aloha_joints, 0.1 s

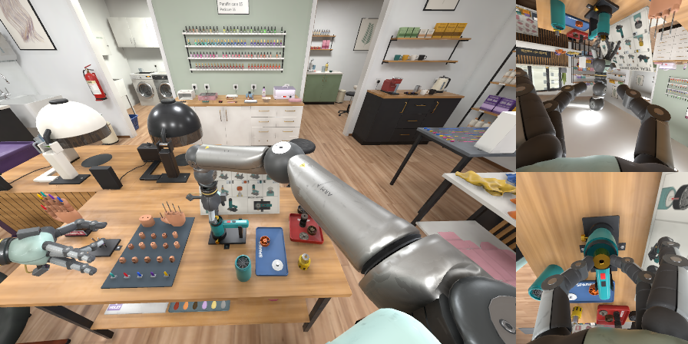R joints 92 4 -108 53 -77 12 161, 644 -60 137, 0 -1 -100, 93 -36 0, 19, tips 0 -20 144, 23 83 143, 0 17 146, -23 78 145. L joints 81 71 -92 88 -31 55 -37, 584 266 294, 17 -93 -34, 98 17 0, 44, tips 0 31 145, 23 -101 131, 0 -30 147, -23 -101 131. Torso joints 767. Base. Head -24 36. Camera 136 -33 729, 74 -32 -59, -40 -92 0
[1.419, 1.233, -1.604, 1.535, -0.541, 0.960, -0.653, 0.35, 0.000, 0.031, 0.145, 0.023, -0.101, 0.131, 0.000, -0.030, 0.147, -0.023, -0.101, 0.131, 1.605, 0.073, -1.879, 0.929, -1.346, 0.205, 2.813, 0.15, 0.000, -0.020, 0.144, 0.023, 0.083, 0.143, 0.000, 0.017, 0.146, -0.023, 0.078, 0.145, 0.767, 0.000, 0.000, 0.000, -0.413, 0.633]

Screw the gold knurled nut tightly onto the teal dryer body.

[1.419, 1.232, -1.605, 1.533, -0.541, 0.960, -0.653, 0.35, 0.000, 0.031, 0.145, 0.023, -0.103, 0.128, 0.000, -0.030, 0.147, -0.023, -0.103, 0.129, 1.603, 0.072, -1.880, 0.928, -1.346, 0.205, 2.814, 0.03, 0.000, -0.013, 0.142, 0.023, 0.083, 0.143, 0.000, 0.007, 0.143, -0.023, 0.078, 0.145, 0.767, 0.000, 0.000, 0.000, -0.410, 0.633]
